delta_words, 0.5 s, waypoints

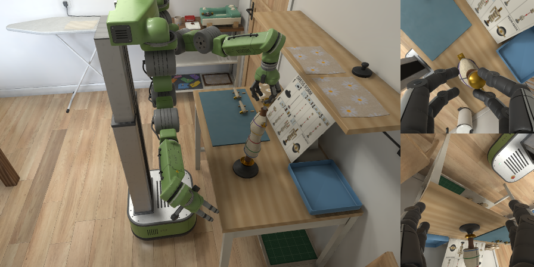R 1 927 629, 30 86 42, -75 -6 66, 126, tips 18 -74 147, 18 74 147, -18 74 147, -18 -74 147. L 272 669 978, 5 100 8, 84 0 -55, 28, tips 19 23 146, 18 -21 145, -18 -20 146, -18 17 144. Base. Camera 1049, 0 67 75, 100 -1 0

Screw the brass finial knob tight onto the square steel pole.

R down 1 near 1i500500500m500500500r500500500 L right 17 down 77 away 81 tipaway 8 ccw 45 tipright 7 close 6t499497501i500501501m500500501r500506502 B500500500
